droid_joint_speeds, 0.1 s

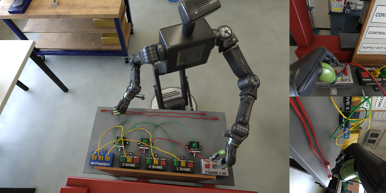R joints -40 12 35 141 -15 -71 -10, 185 -529 43, -26 -72 -64, 94 -33 -1, 11, tips 15 28 124, 15 65 126, 6 43 74, -10 40 66, -22 39 59. L joints 69 13 -72 58 68 -33 48, 674 -54 107, 2 -66 -76, -99 8 -9, 12, tips 16 -28 125, 15 -66 126, 6 -44 70, -10 -41 61, -22 -40 57. Torso joints 454. Base. Camera 718 -380 1137, -47 6 -88, 26 96 -8

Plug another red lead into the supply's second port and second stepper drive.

[0.00, 0.00, 0.00, -0.01, 0.01, 0.01, 0.00, 0.88, 0.000, 0.000, 0.000, 0.000, 0.000, 0.000, 0.000, 0.000, 0.000, 0.000, 0.000, 0.000, 0.000, 0.000, 0.000, 0.29, 0.47, -0.08, 0.90, -0.50, -0.65, 0.65, 0.88, 0.000, 0.000, 0.000, 0.000, 0.000, 0.000, 0.001, 0.000, 0.010, 0.001, -0.006, 0.017, -0.007, 0.012, 0.013, 0.000, 0.000, 0.000, 0.00]
